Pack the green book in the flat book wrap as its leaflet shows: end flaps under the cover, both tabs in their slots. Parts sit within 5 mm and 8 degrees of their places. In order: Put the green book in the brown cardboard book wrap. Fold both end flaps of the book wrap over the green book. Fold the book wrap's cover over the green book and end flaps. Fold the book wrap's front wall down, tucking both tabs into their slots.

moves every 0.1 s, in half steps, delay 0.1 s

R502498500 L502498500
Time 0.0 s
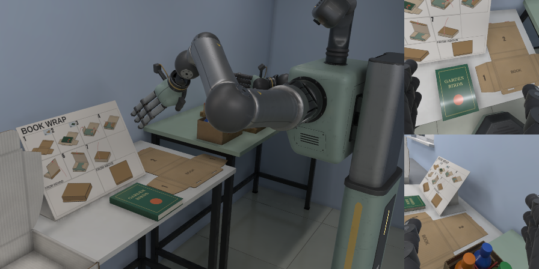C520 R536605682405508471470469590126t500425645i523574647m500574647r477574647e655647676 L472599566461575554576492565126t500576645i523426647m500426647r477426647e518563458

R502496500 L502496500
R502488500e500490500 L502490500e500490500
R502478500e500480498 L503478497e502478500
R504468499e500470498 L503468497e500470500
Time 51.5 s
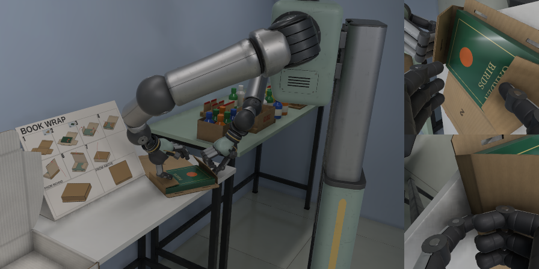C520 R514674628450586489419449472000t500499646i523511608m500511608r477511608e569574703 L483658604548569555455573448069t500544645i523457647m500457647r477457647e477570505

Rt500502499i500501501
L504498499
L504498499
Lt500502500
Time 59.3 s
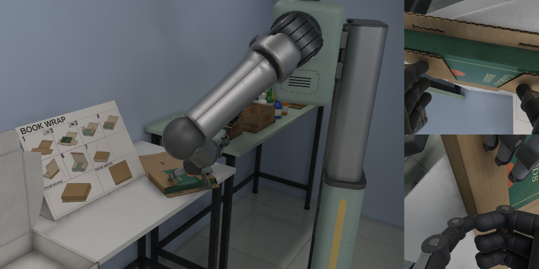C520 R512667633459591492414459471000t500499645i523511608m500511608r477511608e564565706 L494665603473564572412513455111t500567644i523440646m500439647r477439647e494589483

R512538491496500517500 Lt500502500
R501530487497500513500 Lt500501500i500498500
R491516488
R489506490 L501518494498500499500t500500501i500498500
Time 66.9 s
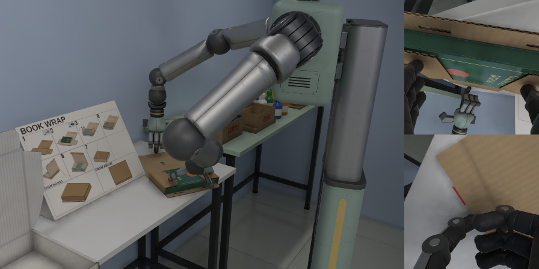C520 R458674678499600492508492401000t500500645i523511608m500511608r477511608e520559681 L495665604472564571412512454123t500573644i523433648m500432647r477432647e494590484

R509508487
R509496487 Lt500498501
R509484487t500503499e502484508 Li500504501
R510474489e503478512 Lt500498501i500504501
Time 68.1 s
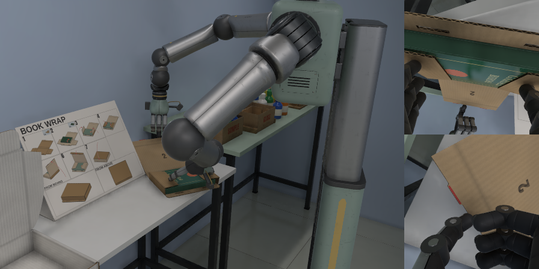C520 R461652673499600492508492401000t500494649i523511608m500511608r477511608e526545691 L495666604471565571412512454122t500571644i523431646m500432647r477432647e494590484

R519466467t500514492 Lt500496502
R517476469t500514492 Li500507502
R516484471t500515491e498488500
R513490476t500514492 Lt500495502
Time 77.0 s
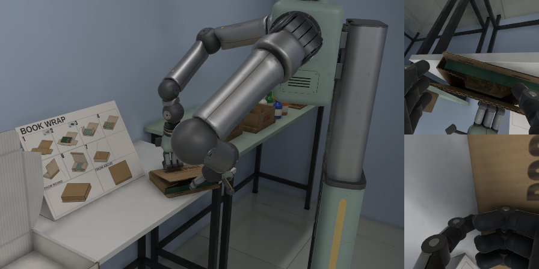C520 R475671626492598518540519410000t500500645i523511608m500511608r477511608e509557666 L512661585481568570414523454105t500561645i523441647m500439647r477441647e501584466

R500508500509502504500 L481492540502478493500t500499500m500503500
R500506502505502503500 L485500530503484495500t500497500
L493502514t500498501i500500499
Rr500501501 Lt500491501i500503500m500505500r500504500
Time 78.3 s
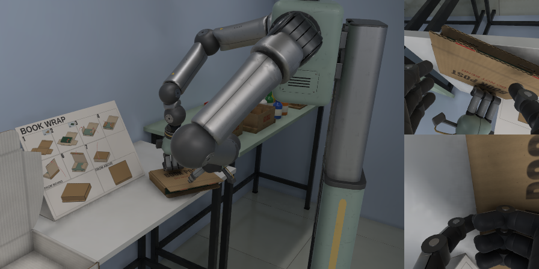C520 R475671626490597522540524412000t500500645i523511609m500511608r477511608e508558663 L508658593473568568424528441096t500557645i523444647m500444647r477445647e500589473

L502502500
R504506499 L505514497
R505506497500502500500 L508530492500498500500
R507506496496502499500m500501501 L505534495503494497500
R507504496493500498500 L500528502504492493500
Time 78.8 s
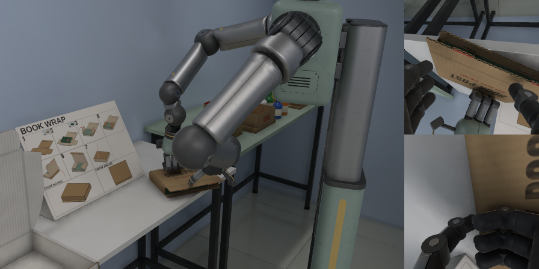C520 R475671626490597522540524411000t500500645i523511608m500510608r477510608e508558663 L508662592472568568425528441096t500557645i523444647m500444647r477445647e501591473

R508502498491500496500t500501500 L498524507503490489500
R506502499486500493500 L497524511505490486500
R506500499484500492500 L495522514505490486500e495506514
R505500497484500494500t500504499i500500499m500500499r500500499e509494518 L493516514505492488500t500501501
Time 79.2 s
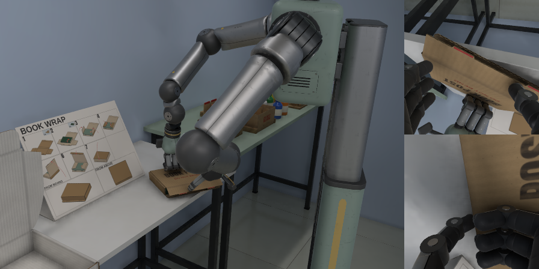C520 R475672625493599514540515410000t500497646i523512610m500511609r477511609e510558667 L507666593471568568431534436095t500557644i523444647m500444647r477445647e503593474

R505500497486500495500i500499499 L492510516506494490500
R507500494491500496500t500506498 L490508517504494493500t500501501
R508500492t500508497 L490504519
R508502490t500509496 L488502519503498497500
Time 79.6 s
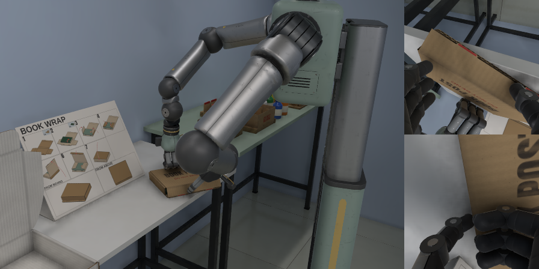C520 R476672625497600505540506409000t500495647i523511609m500511608r477511609e512557671 L506667595471568567437539433097t500559645i523444647m500444647r477445647e503595477

R510502489t500510496 L487500522504500501500
R511502487t500511495 L485500524503502503500t500497501
R511502485 L485498524
R512502483 L485496522505504503500t500493502
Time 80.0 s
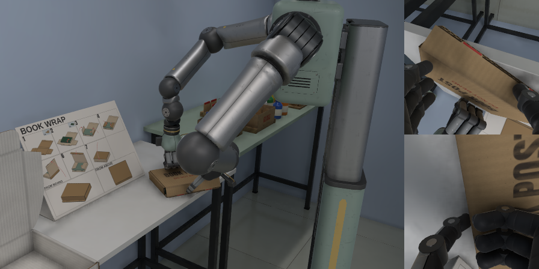C520 R476671625496600505540506409002t500492649i523511609m500511608r477511608e512557671 L505667597468569565440538430101t500563644i523444647m500444647r477445647e503596479

R512502483t500518493 L485494522503506505500t500491502
R514502480t500520492 L489494521504508507500t500488503
Rt500522491 L489494521t500485503
Rt500524490 L490494519t500483503
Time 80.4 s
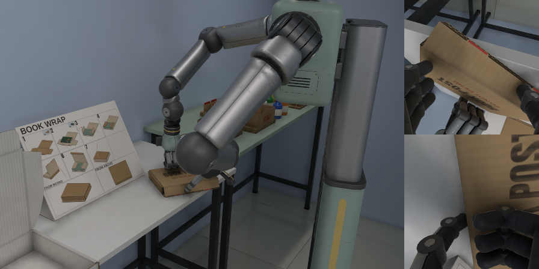C520 R476671624496600506540507408006t500488650i523511609m500511608r477511608e512557671 L504667599466570563440535428106t500567643i523444647m500444647r477445647e503597481

Rt500525489 L490494517507508502500t500480503
Rt500527488 Lt500479503
Rt500528487 Lt500477503
Rt500529486 L494492518509510502500t500476503
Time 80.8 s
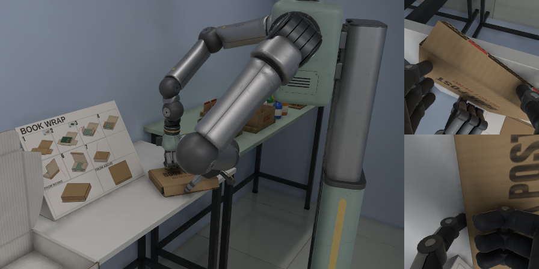C520 R476671624496600506540507408005t500488650i523511609m500511608r477511608e512557671 L504667599465570562441535427105t500566643i523444647m500444647r477445647e503597482

R512506483t500527486 L494490518t500474502
Rt500528485 L496488519510510500500t500473502
R512506483t500529484 L498486519t500472502
Rt500529482 L497488515508508500500t500475501
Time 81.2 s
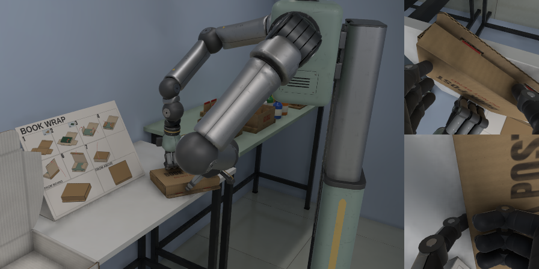C520 R476672624497600506540507409001t500493648i523511609m500511608r477511608e512557671 L504667599466570563441537428098t500560644i523444647m500444647r477445647e503597481

R508502484t500529481 L498486517508508500500
Rt500529480
Rt500529480
hold
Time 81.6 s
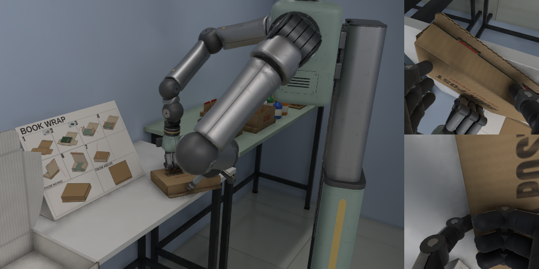C520 R476672625497600506540507409000t500498645i523511609m500511608r477511608e512557671 L504666598467570563442538428096t500557645i523444647m500444647r477445647e503597480

hold
R509496479t500527482 L495492520506508507500
R508496482t500526482 L496496519503508512500t500479501
L498498519501508514500
R508496484t500524483 L498498517501506514500
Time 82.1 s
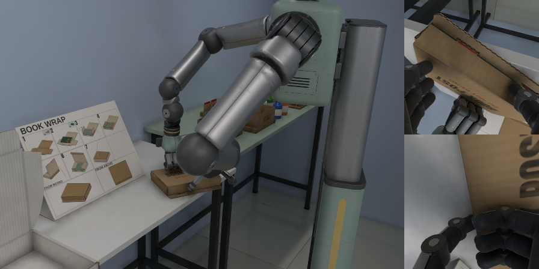C520 R476672625497600506540507409000t500501644i523511609m500511608r477511608e512557671 L505667598465570562442535427095t500557645i523444647m500444647r477445647e503598481

R506496484 L497502515501506514500
R505498488 L499506513499506513500t500481501
R502500491 L498506511498504511500t500482501i500503501
R501500496t500521485r500499500 L500508508497504511500t500484501i500505501
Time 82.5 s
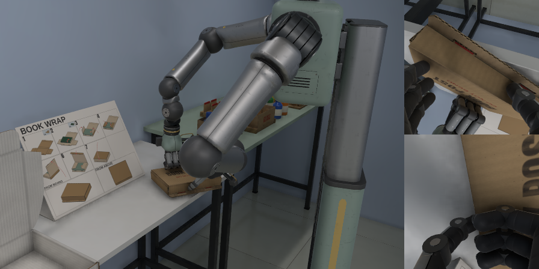C520 R476672626497600506540506409000t500503643i523511609m500511608r477512608e512557671 L505667598460569560442532425092t500554645i523441646m500444647r477445647e505600483

R500498500 L501510506497504511500t500486501i500506502
R497498505t500518487 L501510506495502512500t500488500i500508502
R494496510t500517487 L503510503494500510500t500490500i500509503
R491496514t500512491r500498500 L504510501494498510500t500493500i500511503
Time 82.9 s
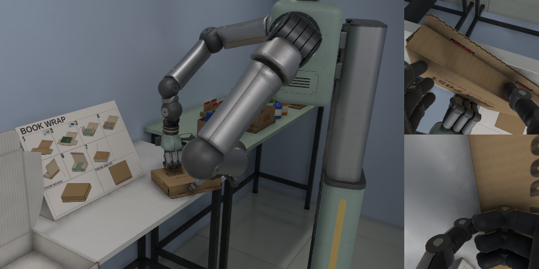C520 R475672627497600505540505409000t500509640i523511609m500512608r477512608e513557672 L505667597457568559444531424088t500550646i523439645m500444647r477445647e506601484

R490496519t500509492 L504510499494496510500t500495500i500512503
R492496518t500502498 L503512497494494508500t500499500i500513503
R495496514t500499501r500501500 Lt500503500i500513503
Rt500488509r500501500 Lt500510499i500514503
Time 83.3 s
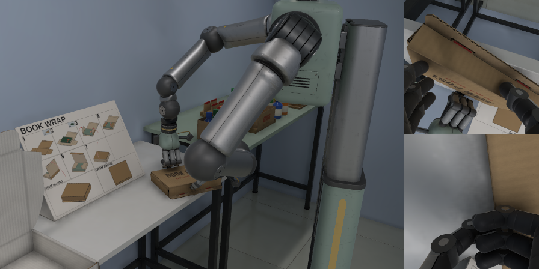C520 R473672630497600504540505409000t500519632i523511609m500512608r477510608e513556673 L505667597454567558446531422083t500545646i523440646m500444647r477445647e508603485

Rt500484510 Lt500511499i500514502
Rt500484510 Lt500510499i500515502
Rt500488506
Rt500493504 Li500516502
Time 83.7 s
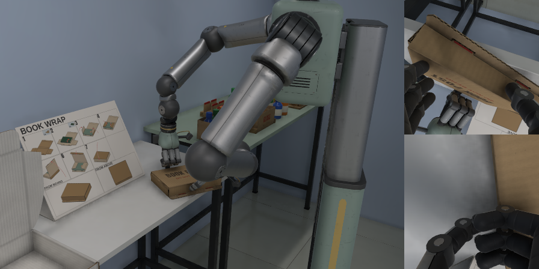C520 R473672631497600504540505409000t500507641i523511609m500512608r477511608e513556673 L506667597453567558446531422093t500554646i523440646m500444647r477445647e508603486

Li500517502
R500498502
Li500518502
hold
Li500519502
hold
L497514497491500504500i500520502
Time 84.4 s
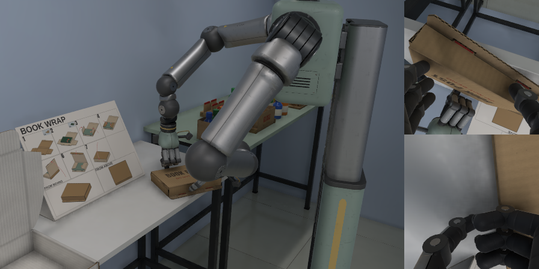C520 R473671631497600504540505409000t500501645i523511609m500512608r477511608e513556674 L506667597454567558446531422096t500557645i523441646m500444647r477445647e508603486

L498512499494502501500i500520501
L496512499496504501500i500521501
L496510499496506499500
L495510497496504499500
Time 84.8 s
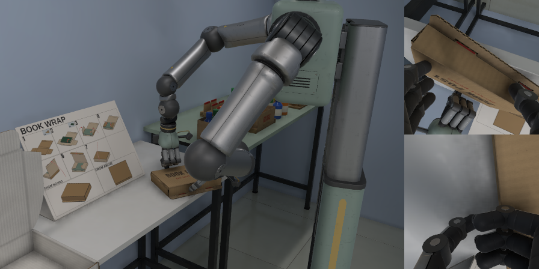C520 R473671631497600504540505409000t500501645i523511609m500512608r477511608e513556674 L506667597457567560445534423096t500557645i523443646m500444647r477445647e507602484

L497508497498502500500e490492500
L497508495498502500500i500519501
L497504497
L497504497496502501500i500515501
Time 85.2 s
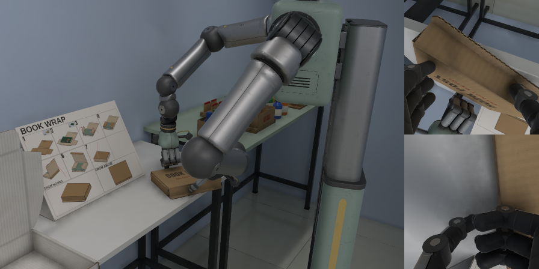C520 R473671631497600504540505409000t500501645i523511609m500512608r477511608e513556674 L506667597460567562445536425096t500558645i523448647m500444647r477445647e506600483

L497504497498502500500i500513501
L497504497498502500500
L497504497498502500500t500500499i500510500
Li500509500
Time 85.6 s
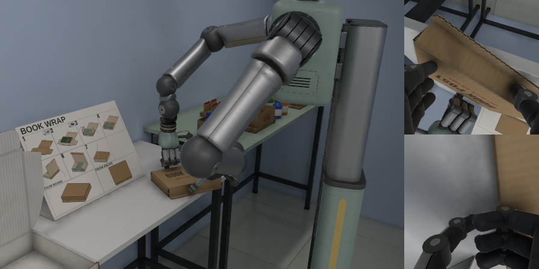C520 R473671631497600504540505409000t500501645i523511609m500512608r477511608e513556674 L505667598462568563444537426096t500558645i523450648m500444647r477445647e505599482

Li500507500
Li500506500
Li500505500
Li500504500
L500504498497498503500i500503500
L499504496495496505500t500500501i500502500
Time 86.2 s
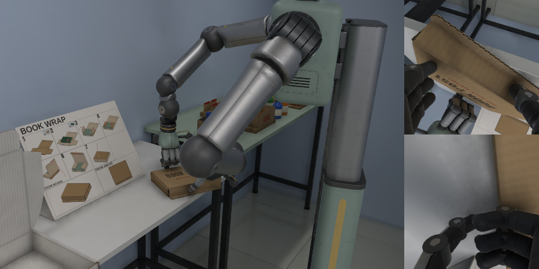C520 R473671631497600504540505409000t500501645i523511609m500512608r477511608e513556674 L505667597462568563444537426096t500558644i523449647m500444647r477445647e505599481

L501504496494494508500i500502501
L501506496492494510500i500502501
L501506496492494510500i500502501
L501508496490494511500
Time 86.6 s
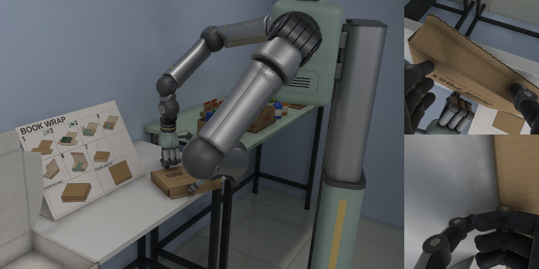C520 R473671631497600504540505409000t500501645i523511609m500512608r477511608e513556674 L505667596456568559446533423096t500558645i523445647m500444647r477445647e506601483

L501510498492494510500i500503501
hold
hold
L500512500493500504500
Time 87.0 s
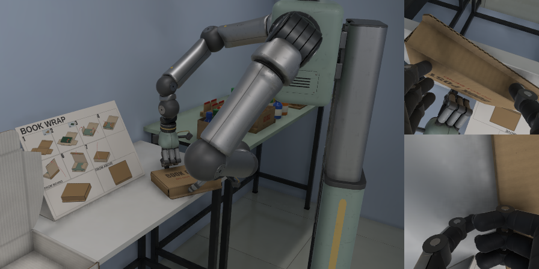C520 R473671631497600504540505409000t500501645i523511609m500512608r477511608e513556673 L505667596453567557447530421096t500558645i523443646m500444647r477445647e507603486

Li500505501
hold
R502484501498502499500 L501500498495502503500
R505458503491502496500 L504482493495506503500
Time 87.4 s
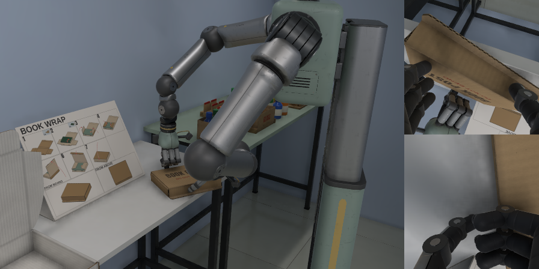C520 R473671631498600504540505409000t500501645i523511609m500512608r477511608e513556674 L505667596453567557447530421096t500558645i523443646m500444647r477445647e507603486

R511436510486508495500 L501460485495512503500t500504500i500502502m500496500r500496500
R525428517483518496500 L494446477493520504500t500505500i500495500m500495500r500495500
R534430521480526495500 L487440472491526504500t500503500m500497500r500497500
R537434524480528495500e556468562 L484436469489530505500t500505500i500492499m500496500r500495500e455420443
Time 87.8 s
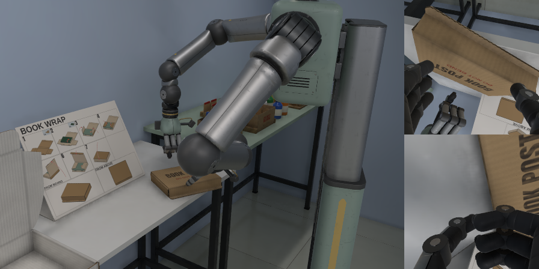C520 R476658634500600493531493405000t500501645i523511609m500512608r477511608e519550682 L504658592459569559437526426102t500561645i523444648m500441647r477441647e504597480

R532442523482526494500 L487442470489530505500t500507500i500491500m500493500r500493500e457418451
R529450520485522496500 L488450474491526504500t500509500i500489500m500490500r500490500
R522464513489516497500 L491466482494518501500t500511499i500491500m500491500r500491500
L498484490t500507500i500491499m500492500r500491499
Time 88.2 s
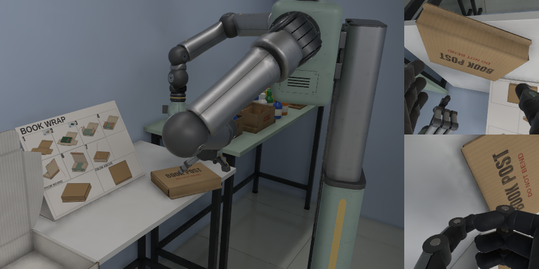C520 R482646638501598481513481403000t500501645i523511609m500512608r477511608e531544695 L502647586468572561423518439118t500568645i523433647m500432647r477433647e496581469

Lt500506500m500495500r500495500
L501500498i500497500r500497500
Lt500502500
hold
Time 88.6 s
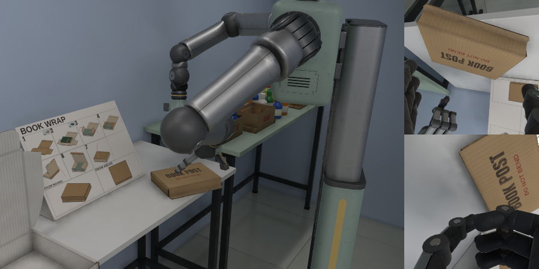C520 R483645638502598479512479403000t500501645i523511609m500512608r477511608e533544697 L501646586470573561422518440126t500575645i523426646m500426647r477426647e495579467

L499500502500502500500
R502498500 L478508511500512500500
L451518520502522500500
L434526526501530498500
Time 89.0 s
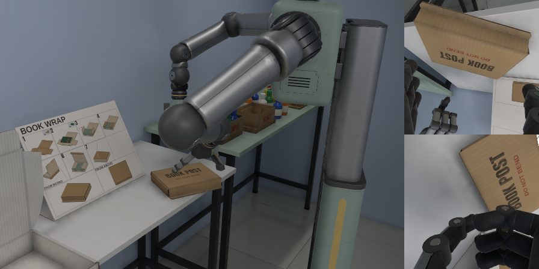C520 R483645638502598479512479403000t500501645i523511609m500512608r477511608e533544697 L498647587474573563419518445126t500576645i523426647m500426647r477426647e494577468

L431530531501532498500
L440540533501530498500e469486541
L454552532501524498500e476502547
L476550527501516498500e488514542
